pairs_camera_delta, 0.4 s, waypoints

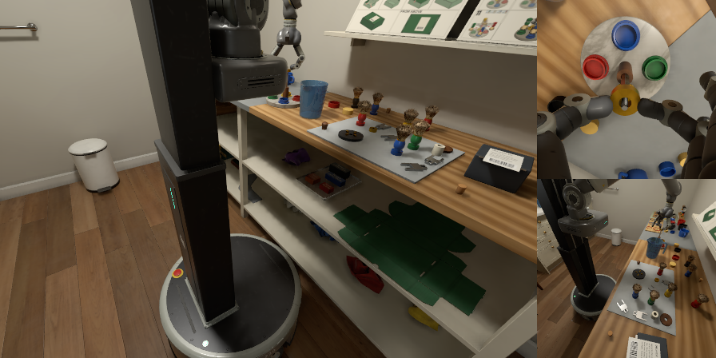R 91 -545 1215, -4 84 54, -98 -14 14, 27, tips 0 -27 159, 30 94 176, 0 22 161, -30 106 172. Base. Camera 1226, 3 -84 -55

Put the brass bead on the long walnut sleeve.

position x=+0 y=+6 z=+4 rotation rx=+0.1 ry=+0.0 rz=+0.0 grip=-15 thumb thumb_x=+0 thumb_y=+7 thumb_z=-3 index index_x=+0 index_y=+1 index_z=+0 middle middle_x=+0 middle_y=-11 middle_z=-5 ring ring_x=+0 ring_y=+2 ring_z=-1 | base forward=+0 left=+0 turn_left=+0.0
